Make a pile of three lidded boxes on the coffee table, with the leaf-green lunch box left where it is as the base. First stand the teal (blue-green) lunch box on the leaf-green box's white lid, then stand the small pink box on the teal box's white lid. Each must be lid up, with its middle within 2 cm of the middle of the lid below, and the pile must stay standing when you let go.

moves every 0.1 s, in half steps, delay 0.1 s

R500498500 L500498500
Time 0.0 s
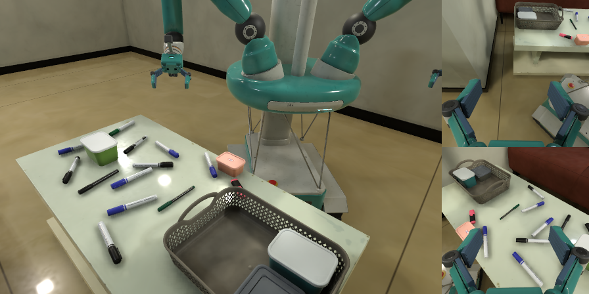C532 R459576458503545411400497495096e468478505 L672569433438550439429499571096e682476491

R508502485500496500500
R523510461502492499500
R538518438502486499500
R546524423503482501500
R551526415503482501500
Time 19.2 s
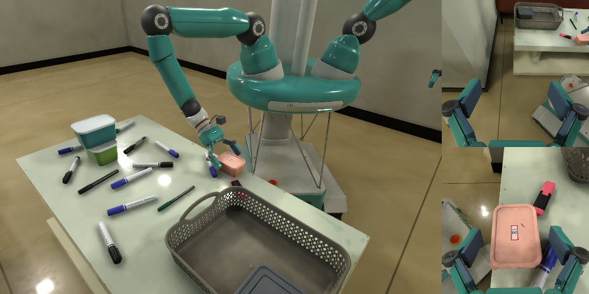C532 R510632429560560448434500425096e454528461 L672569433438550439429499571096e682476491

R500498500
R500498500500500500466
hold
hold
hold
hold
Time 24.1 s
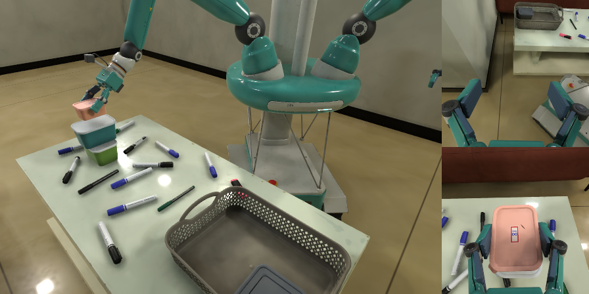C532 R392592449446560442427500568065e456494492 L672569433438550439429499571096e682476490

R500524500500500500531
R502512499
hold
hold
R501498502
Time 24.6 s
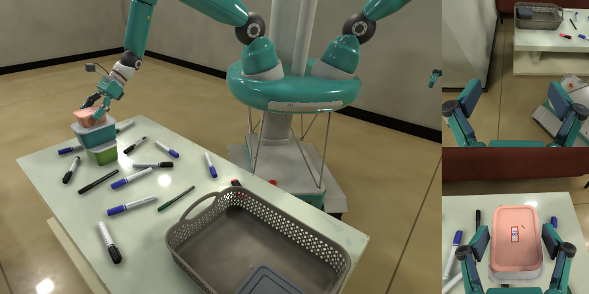C532 R391597449446560442427500568091e454497491 L672569433438550439429499571096e682476490

hold
hold
hold
R509472509
R519446519
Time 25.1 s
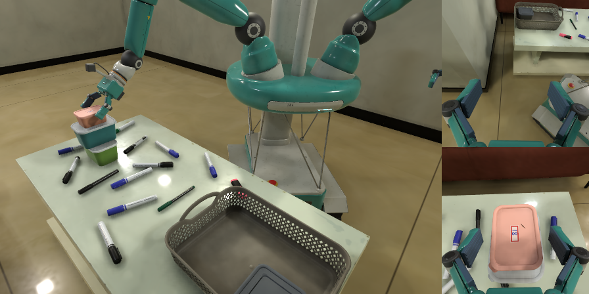C532 R392595450446561442427500568096e455495492 L672569433438550439429499571096e682476490

R531430534
R540432542
R548438554
R554448558
R548460550
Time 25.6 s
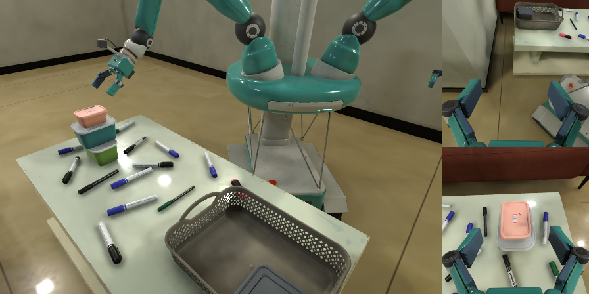C532 R404578463446560442427500568096e468478499 L672569433438550439429499571096e682476490

R534472536
R517484520
R505494506
hold
hold
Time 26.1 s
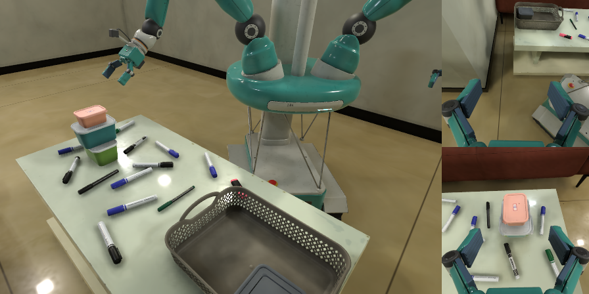C532 R408574468446560442427500568096e472474501 L672569433438550439429499571096e682476490

hold
hold
hold
hold
hold
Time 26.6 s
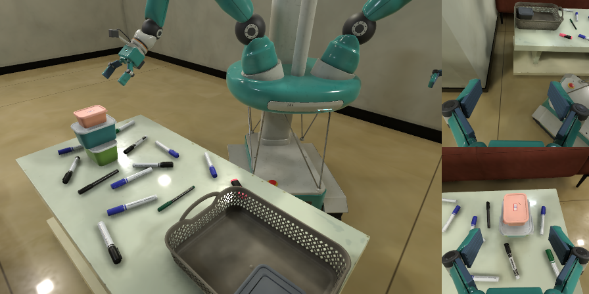C532 R408574468446561442427500568096e472474501 L672569433438550439429499571096e682476490

hold
hold
hold
hold
hold
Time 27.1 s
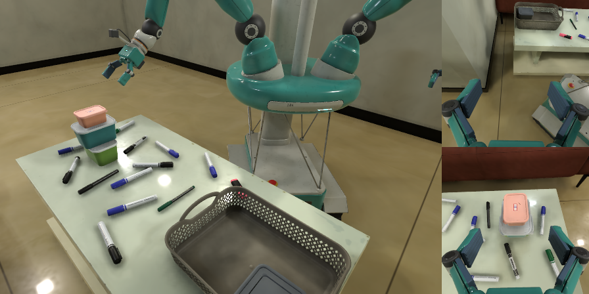C532 R408574468446561442427500568096e472474501 L672569433438550439429499571096e682476490

done
